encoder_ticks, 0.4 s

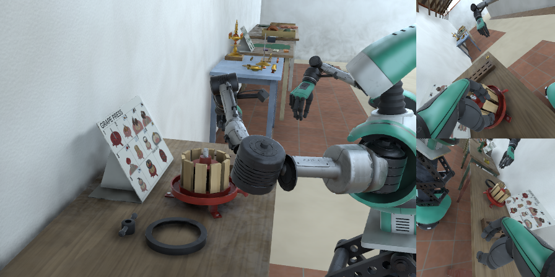R joints 107 85 -85 64 122 -103 -88, 409 -556 208, 0 -1 -100, 28 96 -1, 30, tips 15 24 125, 23 70 125, 6 69 125, -10 40 66, -21 39 60. L joints 104 47 -75 104 110 -70 -19, 473 49 265, 1 -3 -100, -22 98 -3, 30, tips 15 -24 124, 24 -69 126, 7 -70 126, -10 -40 67, -22 -39 60. Torso joints 215. Base. Camera 16 1242 697, 39 -87 -32, -91 -42 4
3265,3020,1083,2775,3437,876,1051,30,15,24,125,23,70,125,6,69,125,-10,40,66,-21,39,60,3231,2579,1194,3231,3300,1251,1832,30,15,-24,124,24,-69,126,7,-70,126,-10,-40,67,-22,-39,60,215,0,0,2048

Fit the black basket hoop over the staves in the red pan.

3217,3150,1085,3124,3452,1109,1355,72,15,4,125,23,91,125,7,90,125,-10,41,66,-21,39,59,3165,2689,1168,3231,3236,1308,1915,72,15,-4,124,24,-90,126,7,-91,126,-10,-41,66,-21,-39,60,215,0,0,2048
